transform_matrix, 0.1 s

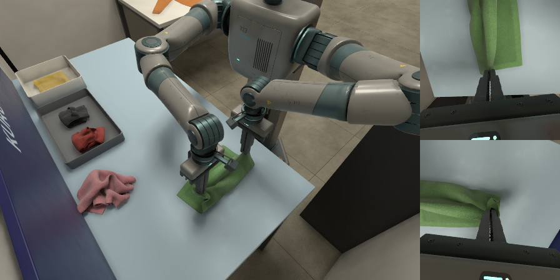R 632 173 86, 10 -1 -100, 99 -4 10, 3. L 421 195 96, 0 0 -100, -4 -100 0, 4. Base. Camera 871 417 765, -47 -40 -79, -66 76 0
right matrix: 0.041 0.994 0.098 0.632 0.999 -0.040 -0.009 0.173 -0.005 0.098 -0.995 0.086; gripper: 0.003
left matrix: 0.999 -0.036 0.003 0.421 -0.036 -0.999 0.003 0.195 0.003 -0.003 -1.000 0.096; gripper: 0.004
base: 0.000 0.000 0.000

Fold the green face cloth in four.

right matrix: 0.011 0.996 0.086 0.631 1.000 -0.010 -0.007 0.154 -0.006 0.086 -0.996 0.070; gripper: 0.000
left matrix: 1.000 -0.009 0.004 0.421 -0.009 -1.000 -0.001 0.174 0.004 0.001 -1.000 0.080; gripper: 0.001
